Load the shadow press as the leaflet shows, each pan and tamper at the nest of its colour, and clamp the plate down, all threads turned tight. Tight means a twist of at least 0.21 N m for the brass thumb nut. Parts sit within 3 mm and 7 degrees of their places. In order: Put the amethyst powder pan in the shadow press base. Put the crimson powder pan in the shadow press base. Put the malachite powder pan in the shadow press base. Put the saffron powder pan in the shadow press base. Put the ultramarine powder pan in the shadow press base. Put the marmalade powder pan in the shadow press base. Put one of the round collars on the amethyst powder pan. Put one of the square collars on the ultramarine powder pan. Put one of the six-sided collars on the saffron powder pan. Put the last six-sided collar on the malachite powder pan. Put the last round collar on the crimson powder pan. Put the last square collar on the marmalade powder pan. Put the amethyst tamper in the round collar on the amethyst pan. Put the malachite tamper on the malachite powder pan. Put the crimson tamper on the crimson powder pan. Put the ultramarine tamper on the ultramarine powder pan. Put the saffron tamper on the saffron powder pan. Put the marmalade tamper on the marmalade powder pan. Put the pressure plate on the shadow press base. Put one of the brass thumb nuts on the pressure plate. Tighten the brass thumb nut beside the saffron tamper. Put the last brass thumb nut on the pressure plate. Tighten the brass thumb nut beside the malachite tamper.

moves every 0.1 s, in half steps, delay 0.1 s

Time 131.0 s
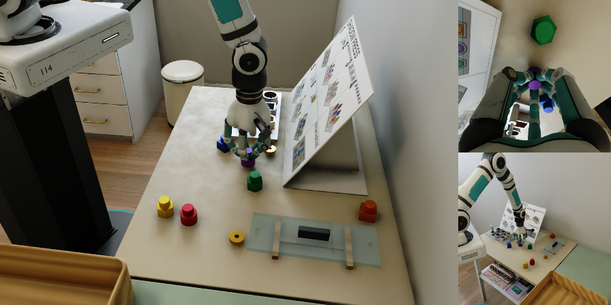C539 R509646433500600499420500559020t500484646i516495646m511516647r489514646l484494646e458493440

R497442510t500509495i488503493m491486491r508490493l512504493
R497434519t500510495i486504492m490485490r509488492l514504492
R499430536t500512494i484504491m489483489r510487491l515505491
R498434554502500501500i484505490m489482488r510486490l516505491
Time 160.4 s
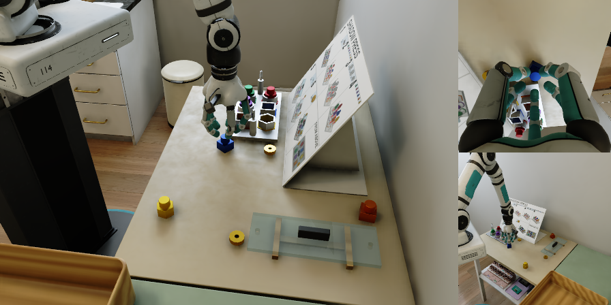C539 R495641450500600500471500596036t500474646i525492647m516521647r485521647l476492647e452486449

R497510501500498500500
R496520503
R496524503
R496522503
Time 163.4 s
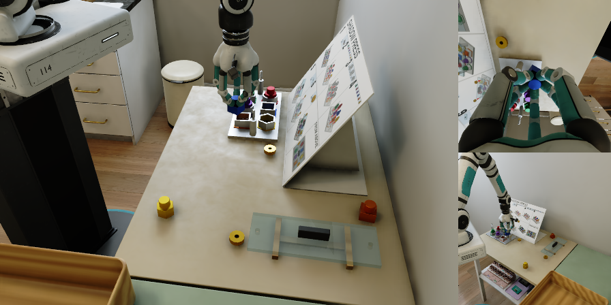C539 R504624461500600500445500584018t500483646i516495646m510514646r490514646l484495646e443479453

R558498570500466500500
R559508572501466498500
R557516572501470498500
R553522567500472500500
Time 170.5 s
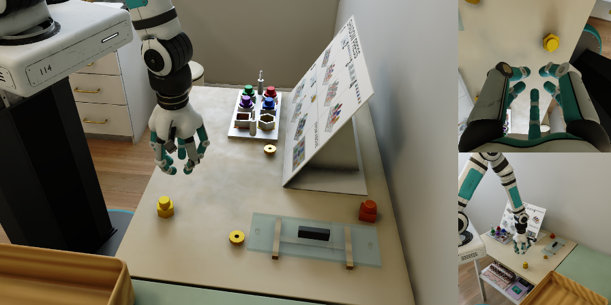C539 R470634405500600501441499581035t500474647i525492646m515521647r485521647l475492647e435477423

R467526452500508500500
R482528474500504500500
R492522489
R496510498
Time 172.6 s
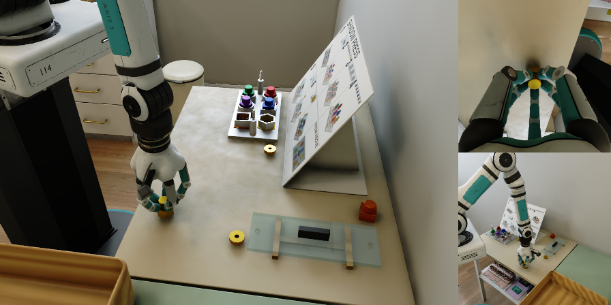C539 R463648394500600500447500585022t500481647i518495648m511515647r489515647l482494647e441487410

Rt500506497i494502496m495494496r505494496l507502496
Rt500510494i488504492m492489492r508488492l513504492
R498498499m492489492
R498490499r508489493
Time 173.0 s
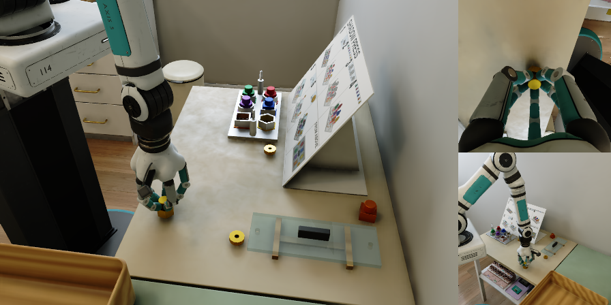C539 R462648394500600500447500585019t500483646i516495646m510514647r490514647l483495646e441487410

R501480503
R507474513500498500500
R514472524500496500500
R526474537500494500500t500510495i488504493m491488492r509488492l514505492
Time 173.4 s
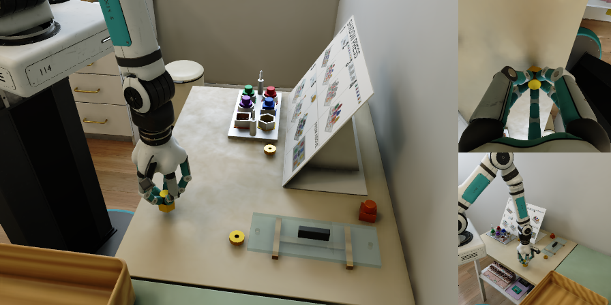C539 R464643397500600499446500584018t500483646i516495646m510514647r490514647l483495646e439484414

R537476549500490500500t500512494i486504492m490487491r510486491l515505491
R546474561500486500500t500513493i484505490m489485489r511485489l517506489
R554472568501484498500l517506490
R558470574501480498500
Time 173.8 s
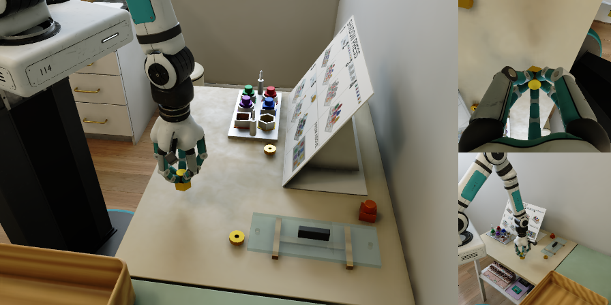C539 R475638410500600499438501578018t500483646i516495646m510514646r490514646l483495646e440480425

R559470580502478501500
R559470580502478501500
R560470578501476498500
R559470580501476498500
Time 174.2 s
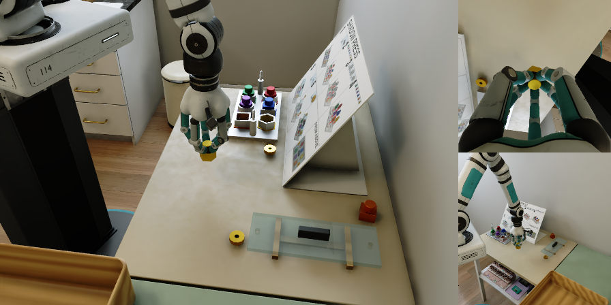C539 R489631427500600499425501566018t500483646i516495646m510513646r490514646l483495646e442479437

R561470581503476499500
R562472579503476499500
R560472578503476499500
R559472580503476499500
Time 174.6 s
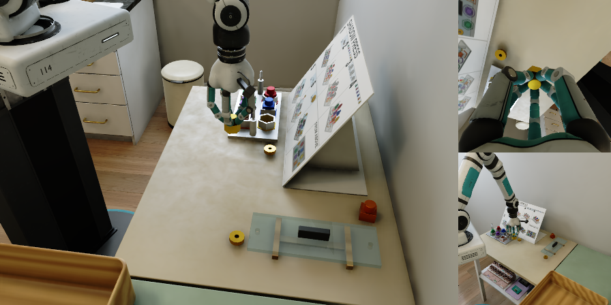C539 R503625446500600499414500551018t500483646i516495646m510513646r490514646l483495646e444479447

R559472580501476498500
R560482578500478500500
R558494574500480500500
R551516566503484499500
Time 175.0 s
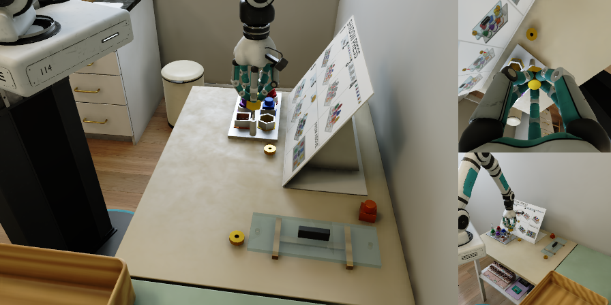C539 R517622463500600499407500536018t500483646i516495646m510513646r490514646l483495646e449484455

R540534553503486499500i485505491r510484489
R523548533501488498500
R511554517501492498500
R503544506501496498500
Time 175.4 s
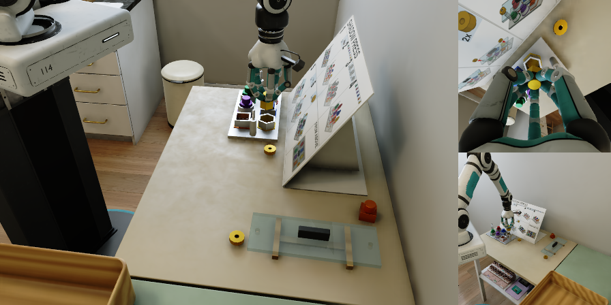C539 R523632472500600500404500527018t500483646i516495646m510513646r490514646l483495646e457493460

R497528501
R496512498
hold
hold
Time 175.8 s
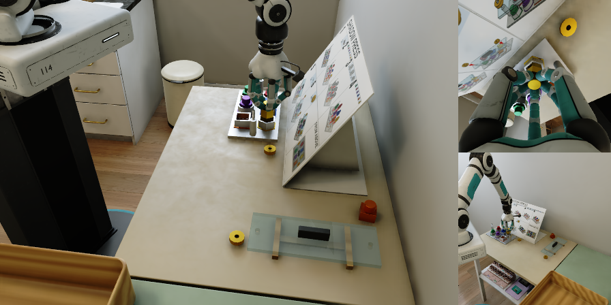C539 R523637472500600500404500526018t500483646i516495646m510513646r490514646l483495646e459495460

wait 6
R496500498
R496504498
R496508500500498500500
R496508500
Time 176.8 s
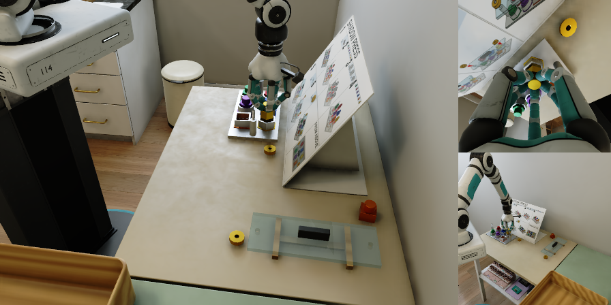C539 R523638472500600500403500526018t500483646i516495646m510513646r490514646l483495646e460496460

R498508499
R498506499
R498506499
R498506499
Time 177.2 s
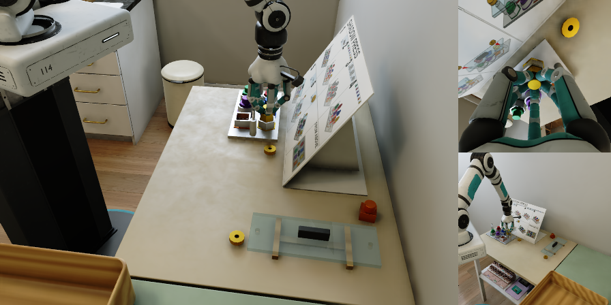C539 R523640472500600500403500526018t500483646i516495646m510513646r490514646l483495646e461497460

R498506499
R498506499
R496506500i486504492l517505490
R496506500
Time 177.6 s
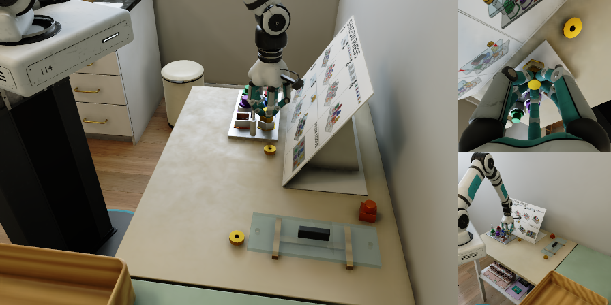C539 R523642472500600500403500526018t500483646i516495646m510513646r490514646l483495646e461498461

R498506499
R498506499
hold
hold
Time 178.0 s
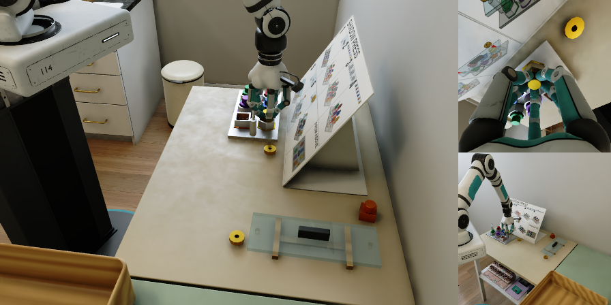C539 R523643472500600500403500526018t500483646i516495646m510513646r490513646l484494646e462499461

R496498498t500509496i491503495m493490493r506490494l511504494
Rt500502499i498501499m498498499r502497499l503501499
R498496499t500499500i501500500m500501500r500501500l499500500
hold
R498496499t500499499m500500499r499501499l499500499
R497490501i501500499m500500499
R496476500t500496499i503499499m502503499r498502499l497499499
R496462498t500493500i507497500m505507500r496506500l493498500
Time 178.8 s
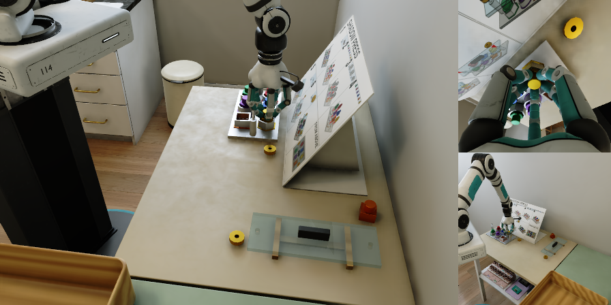C539 R523642472500600500403500526023t500480646i518494646m511515646r488516646l481494646e461498460

R498448495i506498501l494498501
R499440488t500497501m503504501r497504501
R500452462500504500500
R501470430500506500500
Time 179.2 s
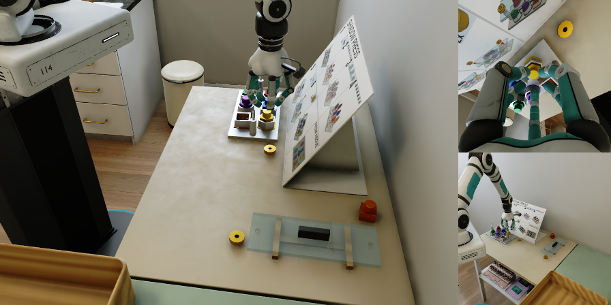C539 R523631470500600500403501526036t500474646i524492646m515521646r485521646l475492647e456491458

R504482409500508500500
R504488400499508497500
R503494397499508497500
R503498397499510497500
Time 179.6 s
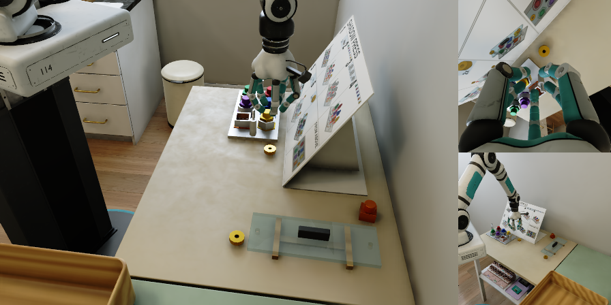C539 R524628452501600500405501531036t500474647i524492647m515521647r484521647l475492647e455489450

R503498397499512497500
R502498399499514497500
R504498400497516496500
R505498398497518496500
